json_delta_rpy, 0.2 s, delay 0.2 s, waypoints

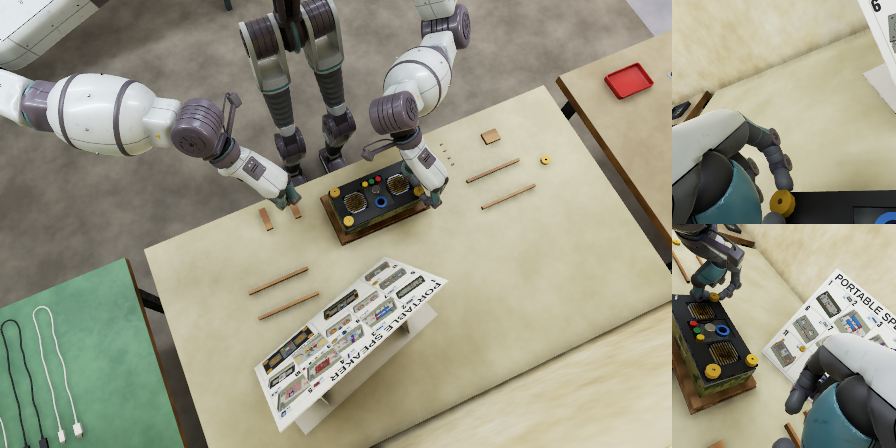R 439 -238 192, -1 0 -100, 83 55 0, 15, tips 24 34 133, 26 83 135, 9 55 92. L 534 103 74, 3 1 -100, -87 -49 -3, 4, tips 15 -40 133, 35 -75 136, 8 -55 90. Base. Camera 861 -262 1185, -29 12 -95, 41 91 -1

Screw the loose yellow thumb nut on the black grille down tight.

{"right": {"position": {"x": -0.1, "y": 0.1, "z": 0.4}, "grip": 0.13, "thumb": {"thumb_x": -0.2, "thumb_y": -0.1, "thumb_z": 0.0}, "index": {"index_x": 0.6, "index_y": 0.2, "index_z": 0.0}, "middle": {"middle_x": 0.0, "middle_y": -0.9, "middle_z": -0.8}}, "left": {"position": {"x": -0.3, "y": 0.3, "z": -0.4}, "rotation": {"roll": -0.1, "pitch": 0.0, "yaw": 0.0}, "grip": 0.03, "thumb": {"thumb_x": -6.8, "thumb_y": 0.0, "thumb_z": 0.1}, "index": {"index_x": 6.0, "index_y": -0.1, "index_z": 0.1}, "middle": {"middle_x": 0.0, "middle_y": 0.0, "middle_z": -0.7}}, "base": {"forward": 0.3, "left": -0.3, "turn_left": 0.0}}
